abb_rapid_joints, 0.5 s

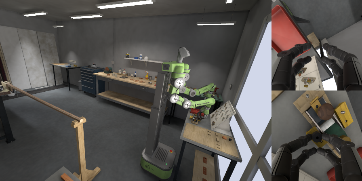R joints -38 -5 61 46 143 134 27, 391 106 48, -19 11 -98, -78 58 22, 19, tips 18 -17 147, 18 18 146, -18 7 143, -18 -8 143. L joints 38 0 61 55 111 158 -49, 441 475 135, 0 0 -100, 54 84 0, 26, tips 18 21 146, 18 -21 147, -18 -21 147, -18 21 147. Torso joints 802. Base. Camera 278 -1432 766, -44 84 -32, 87 49 8
T_ROB_R: MoveAbsJ [-37.6,-5.3,60.9,45.7,142.6,133.9,27.5], vmax, fine, tool0;
T_ROB_R: g_MoveTo 18.9;
T_ROB_R: Set_thumb [17.8,-16.6,146.9];
T_ROB_R: Set_index [18.4,18.3,146.5];
T_ROB_R: Set_middle [-18.4,7.0,143.3];
T_ROB_R: Set_ring [-18.4,-7.7,143.4];
T_ROB_L: MoveAbsJ [37.6,-0.1,61.5,54.9,111.4,157.9,-49.3], vmax, fine, tool0;
T_ROB_L: g_MoveTo 25.6;
T_ROB_L: Set_thumb [18.4,21.0,146.3];
T_ROB_L: Set_index [18.4,-20.6,146.7];
T_ROB_L: Set_middle [-18.4,-20.6,146.7];
T_ROB_L: Set_ring [-18.4,20.6,146.7];
Set_torso [802.3];
Set_base [0.0,0.0,0.0];

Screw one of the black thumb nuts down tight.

T_ROB_R: MoveAbsJ [-39.7,-1.4,53.8,51.1,128.8,142.6,82.6], vmax, fine, tool0;
T_ROB_R: g_MoveTo 2.7;
T_ROB_R: Set_thumb [18.3,-9.2,144.3];
T_ROB_R: Set_index [18.4,8.4,143.1];
T_ROB_R: Set_middle [-18.4,6.5,142.7];
T_ROB_R: Set_ring [-18.4,-6.7,143.0];
T_ROB_L: MoveAbsJ [37.6,-0.1,61.4,54.9,111.5,157.8,-49.2], vmax, fine, tool0;
T_ROB_L: g_MoveTo 25.5;
T_ROB_L: Set_thumb [18.4,21.1,146.3];
T_ROB_L: Set_index [18.4,-21.0,146.8];
T_ROB_L: Set_middle [-18.4,-21.0,146.8];
T_ROB_L: Set_ring [-18.4,20.9,146.8];
Set_base [-0.1,0.0,0.0];
